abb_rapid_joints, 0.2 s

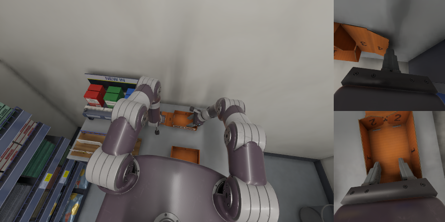R joints -4 82 22 52 62 36 37, 509 -37 20, 3 53 -85, 100 3 5, 51. L joints -4 76 19 91 6 -42 -1, 505 173 29, 59 3 -81, -2 100 2, 0. Torso joints 919. Base. Camera 8 16 930, 52 11 -85, 21 -98 0
T_ROB_R: MoveAbsJ [-4.4,81.5,22.3,52.2,61.5,36.5,37.0], vmax, fine, tool0;
T_ROB_R: g_MoveTo 50.6;
T_ROB_L: MoveAbsJ [-4.2,75.8,19.4,91.0,6.1,-42.5,-0.8], vmax, fine, tool0;
T_ROB_L: g_MoveTo 0.0;
Set_torso [918.8];
Set_base [0.0,0.0,0.0];

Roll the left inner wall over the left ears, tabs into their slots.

T_ROB_R: MoveAbsJ [-4.6,82.5,22.9,51.2,62.9,35.6,35.4], vmax, fine, tool0;
T_ROB_R: g_MoveTo 50.4;
T_ROB_L: MoveAbsJ [-0.4,74.6,20.0,91.9,-6.1,-43.7,9.5], vmax, fine, tool0;
T_ROB_L: g_MoveTo 0.3;
Set_base [0.3,-0.1,0.0];
